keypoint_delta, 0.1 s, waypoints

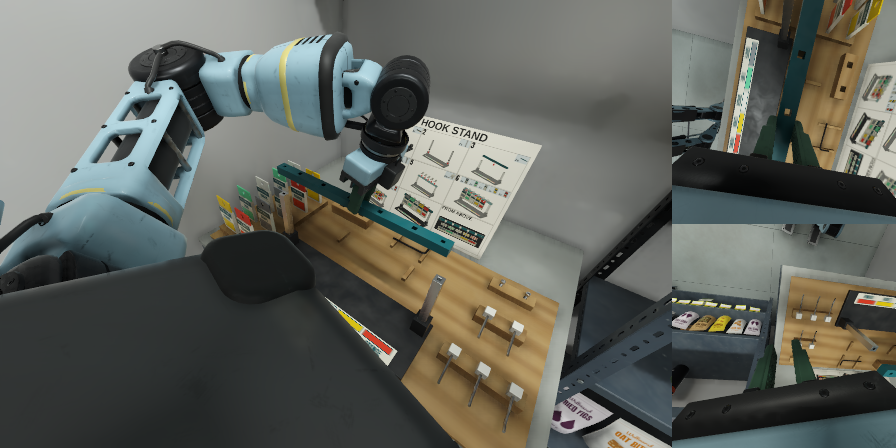R 311 247 69, 6 98 16, -94 0 34, 22. L 43 300 400, -19 97 18, 64 -1 77, 21. Base. Head 51 41. Camera 1391, 0 66 75, 100 0 0

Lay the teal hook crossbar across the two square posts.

R500500500 L493509473490502478518502510 B500500500 E500500
